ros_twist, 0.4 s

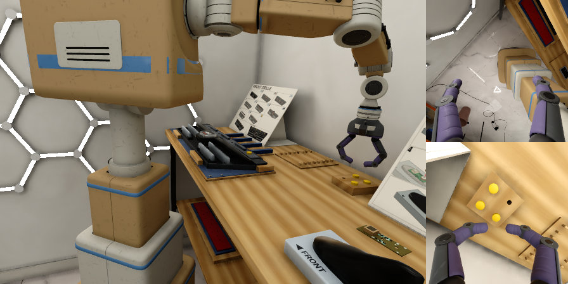R 243 -663 65, 0 1 -100, 33 94 1, 28, tips 0 -23 130, 0 22 131. L 255 255 171, 0 0 -100, 0 -100 0, 126, tips 0 75 146, 0 -74 147. Base. Camera -586 -478 328, 91 32 -27, 34 -94 3

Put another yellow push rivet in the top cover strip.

right_twist: {linear: {x: -0.001, y: -0.005, z: -0.019}, angular: {x: 0.01, y: 0.00, z: 0.01}}
right_gripper: {position: 0.028}
right_thumb: {thumb_x: 0.000, thumb_y: 0.000, thumb_z: 0.000}
right_index: {index_x: 0.000, index_y: 0.000, index_z: 0.000}
left_twist: {linear: {x: 0.000, y: 0.000, z: 0.000}, angular: {x: 0.00, y: 0.00, z: 0.00}}
left_gripper: {position: 0.126}
left_thumb: {thumb_x: 0.000, thumb_y: 0.000, thumb_z: 0.000}
left_index: {index_x: 0.000, index_y: 0.000, index_z: 0.000}
cmd_vel: {linear: {x: 0.000, y: 0.000}, angular: {z: 0.000}}
